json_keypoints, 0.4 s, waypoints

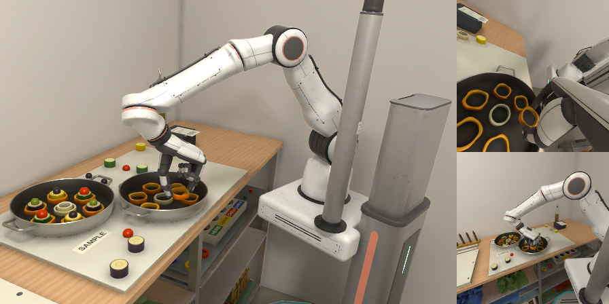R 299 408 84, 1 -1 -100, -14 -99 1, 28, tips 22 33 176, 22 101 178, 9 64 89, -14 61 79, -31 59 72. Base. Camera -501 1053 599, 65 -68 -35, -70 -71 8
{"arm": {"points": [298.1, 409.0, 203.9, 302.5, 431.8, 83.8, 295.9, 383.9, 84.1], "thumb": [21.5, 33.1, 176.3], "index": [21.6, 101.5, 177.5], "middle": [9.1, 64.0, 89.2], "ring": [-14.2, 60.9, 79.4], "little": [-30.9, 59.4, 72.1]}, "base": [0.0, 0.0, 0.000]}

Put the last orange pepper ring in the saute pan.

{"arm": {"points": [293.1, 422.8, 185.2, 296.2, 439.8, 65.3, 291.9, 407.3, 65.1], "thumb": [22.4, 42.1, 174.8], "index": [22.6, 92.7, 176.0], "middle": [9.1, 63.3, 88.8], "ring": [-14.4, 61.4, 79.1], "little": [-30.3, 59.4, 72.1]}, "base": [-0.2, 0.0, 0.000]}
